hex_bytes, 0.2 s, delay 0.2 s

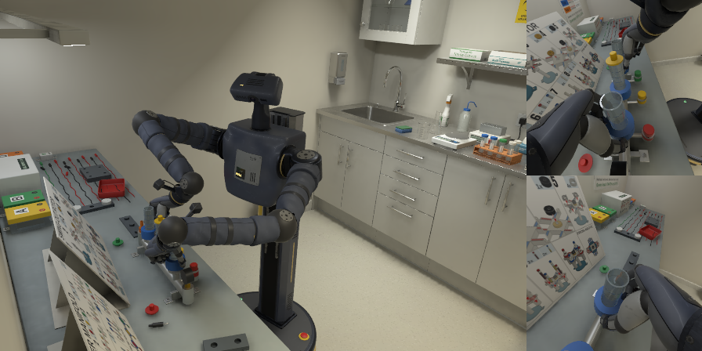R -339 684 1193, -30 91 -27, -66 0 75, 34, tips 15 12 124, 15 79 126, 6 43 73, -10 40 65, -21 39 59. L -233 684 1017, 23 91 33, 83 0 -57, 34, tips 15 -14 125, 15 -82 126, 6 -44 75, -10 -40 66, -21 -39 60. Base. Camera 793, 1 38 93, 100 -4 0

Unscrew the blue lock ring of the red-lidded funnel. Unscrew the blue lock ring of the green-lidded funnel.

80F8208059CB7FA3FACE98008217FD8077D97F18018007F28008017F280180D7F78058208069D97EE3EAD278007DC8008008258018008007EF8008007EF7FD7FF7F0800800800
